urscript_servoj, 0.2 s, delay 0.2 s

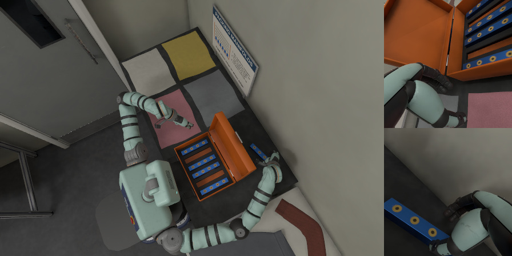R joints 107 44 -56 58 105 -77 48, 757 -82 56, -9 29 -95, 96 28 0, 44, tips 13 11 105, 18 68 105, 3 67 105. L joints 49 100 17 129 139 -95 37, 438 258 136, 13 12 -98, -69 73 0, 43, tips 12 -11 104, 18 -67 105, 4 -67 105. Torso joints 77. Base. Camera 359 -184 1319, 8 33 -94, 90 -44 -7
servoj([1.8737, 0.7680, -0.9692, 1.0067, 1.8412, -1.3525, 0.8379]) # right
rq_move(117) # right
set_thumb([0.013, 0.011, 0.105]) # right
set_index([0.018, 0.068, 0.105]) # right
set_middle([0.003, 0.067, 0.105]) # right
servoj([0.8484, 1.7454, 0.3045, 2.2510, 2.4207, -1.6644, 0.6469]) # left
rq_move(118) # left
set_thumb([0.012, -0.011, 0.104]) # left
set_index([0.018, -0.067, 0.105]) # left
set_middle([0.004, -0.067, 0.105]) # left
set_torso([0.077])
set_base([0.000, 0.000, 0.0000])

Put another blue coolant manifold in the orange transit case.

servoj([1.8723, 0.7501, -0.9766, 1.0137, 1.8199, -1.3376, 0.8580]) # right
rq_move(117) # left
set_index([0.018, -0.068, 0.105]) # left
set_base([0.000, 0.000, 0.0001])
